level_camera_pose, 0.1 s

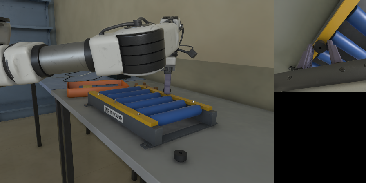R 115 167 734, 0 100 -1, -14 -1 -99, 34. Base. Camera 1043, 0 24 97, 100 -2 0
R529542433500600499486499401034 B500500500

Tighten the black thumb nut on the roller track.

R529542433501600499534499406034
